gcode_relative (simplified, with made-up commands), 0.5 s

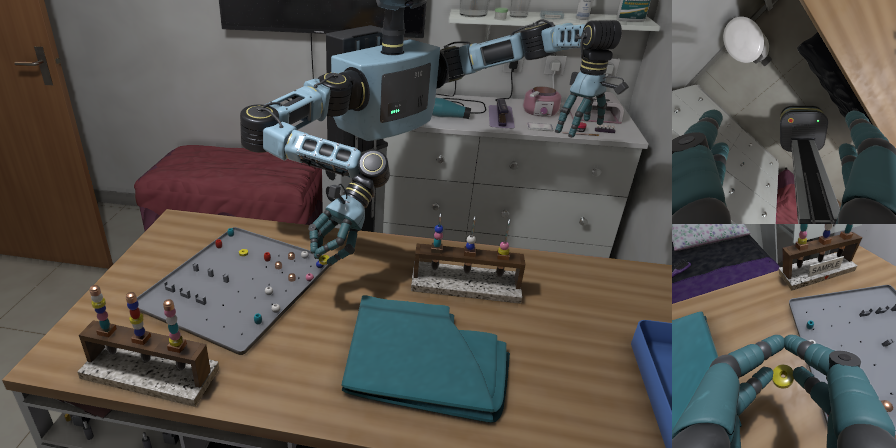R 441 -558 994, 14 -79 -60, -98 -19 1, 0, tips 19 -6 130, 19 7 130, -19 17 131, -19 -19 131. L 562 184 1140, 0 0 -100, 0 -100 0, 112, tips 19 66 131, 19 -66 131, -19 -66 131, -19 66 131. Base. Camera 1225 -1138 1657, -67 53 -52, 62 78 0

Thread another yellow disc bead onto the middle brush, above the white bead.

T1 G91 G1 X59.8 Y121.7 Z41.3 A-1.8 B-2.1 C14.9 S0.0
